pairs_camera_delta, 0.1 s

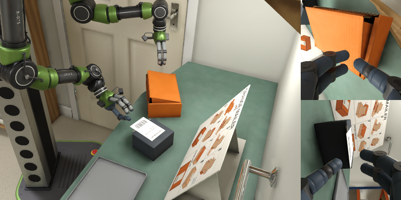R -90 55 1249, 74 48 -47, 7 -75 -66, 26, tips 0 -22 146, 12 21 147, -12 21 147. L 51 -178 1457, 6 100 -5, -10 6 99, 6, tips 0 13 145, 12 -11 147, -12 -11 147. Base. Camera 908, 2 -78 -62

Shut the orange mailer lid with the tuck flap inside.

R: position x=+0 y=+0 z=+0 thumb thumb_x=+0 thumb_y=+0 thumb_z=+0 index index_x=+0 index_y=+0 index_z=+0 middle middle_x=+0 middle_y=+0 middle_z=+0 | L: position x=-20 y=+35 z=-34 rotation rx=+0.1 ry=-2.4 rz=-1.8 grip=+1 thumb thumb_x=+0 thumb_y=+0 thumb_z=+0 index index_x=+0 index_y=+0 index_z=+0 middle middle_x=+0 middle_y=+0 middle_z=+0 | base forward=+0 left=+0 turn_left=+0.0
